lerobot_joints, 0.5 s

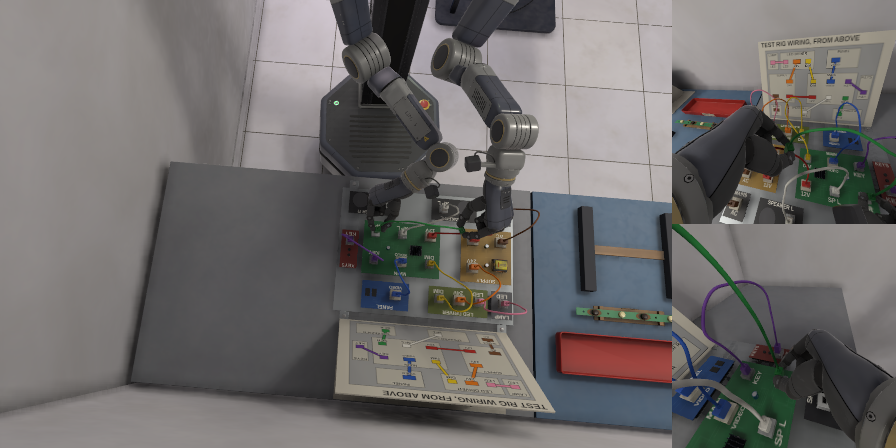R joints -35 38 -1 45 -55 -88 149, 598 -71 65, 65 -11 -76, -10 -99 6, 3, tips 15 34 124, 16 58 126, 7 45 63, -10 43 56, -22 42 51. L joints -32 43 37 85 -16 -75 25, 638 105 221, 19 -41 -89, -91 -42 0, 3, tips 15 -33 124, 16 -58 126, 6 -45 63, -10 -43 56, -22 -42 51. Torso joints 649. Base. Camera 876 -180 1206, -24 0 -97, -2 100 1
{"right_j1.pos": -35.3, "right_j2.pos": 38.2, "right_j3.pos": -1.1, "right_j4.pos": 45.2, "right_j5.pos": -54.9, "right_j6.pos": -88.1, "right_j7.pos": 149.3, "right_grip.pos": 3, "right_thumb_x.pos": 15.3, "right_thumb_y.pos": 33.8, "right_thumb_z.pos": 124.3, "right_index_x.pos": 15.9, "right_index_y.pos": 58.1, "right_index_z.pos": 126.0, "right_middle_x.pos": 6.6, "right_middle_y.pos": 44.7, "right_middle_z.pos": 63.0, "right_ring_x.pos": -9.8, "right_ring_y.pos": 42.7, "right_ring_z.pos": 56.0, "right_little_x.pos": -22.0, "right_little_y.pos": 41.9, "right_little_z.pos": 50.8, "left_j1.pos": -31.9, "left_j2.pos": 43.3, "left_j3.pos": 36.7, "left_j4.pos": 84.8, "left_j5.pos": -15.5, "left_j6.pos": -75.5, "left_j7.pos": 25.1, "left_grip.pos": 3, "left_thumb_x.pos": 15.4, "left_thumb_y.pos": -33.4, "left_thumb_z.pos": 124.0, "left_index_x.pos": 15.8, "left_index_y.pos": -57.6, "left_index_z.pos": 125.8, "left_middle_x.pos": 6.2, "left_middle_y.pos": -45.0, "left_middle_z.pos": 63.1, "left_ring_x.pos": -9.9, "left_ring_y.pos": -43.1, "left_ring_z.pos": 55.8, "left_little_x.pos": -21.9, "left_little_y.pos": -41.8, "left_little_z.pos": 50.6, "t1.pos": 648.9, "forward.pos": 0.0, "left.pos": 0.0, "turn_left.pos": 0.0}

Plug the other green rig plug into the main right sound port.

{"right_j1.pos": -34.9, "right_j2.pos": 37.0, "right_j3.pos": -1.3, "right_j4.pos": 46.1, "right_j5.pos": -54.8, "right_j6.pos": -87.0, "right_j7.pos": 148.7, "right_grip.pos": 0, "right_thumb_x.pos": 16.4, "right_thumb_y.pos": 43.1, "right_thumb_z.pos": 122.0, "right_index_x.pos": 17.3, "right_index_y.pos": 48.0, "right_index_z.pos": 122.9, "right_middle_x.pos": 6.5, "right_middle_y.pos": 44.7, "right_middle_z.pos": 62.9, "right_ring_x.pos": -9.9, "right_ring_y.pos": 42.8, "right_ring_z.pos": 55.7, "right_little_x.pos": -21.7, "right_little_y.pos": 41.9, "right_little_z.pos": 50.8, "left_j1.pos": -31.9, "left_j2.pos": 43.3, "left_j3.pos": 36.7, "left_j4.pos": 84.8, "left_j5.pos": -15.5, "left_j6.pos": -75.5, "left_j7.pos": 25.1, "left_grip.pos": 0, "left_thumb_x.pos": 16.4, "left_thumb_y.pos": -42.4, "left_thumb_z.pos": 121.2, "left_index_x.pos": 17.1, "left_index_y.pos": -48.1, "left_index_z.pos": 122.9, "left_middle_x.pos": 6.2, "left_middle_y.pos": -44.9, "left_middle_z.pos": 62.8, "left_ring_x.pos": -9.9, "left_ring_y.pos": -43.2, "left_ring_z.pos": 56.2, "left_little_x.pos": -21.6, "left_little_y.pos": -41.8, "left_little_z.pos": 50.5, "t1.pos": 648.9, "forward.pos": 0.2, "left.pos": -0.1, "turn_left.pos": 0.0}
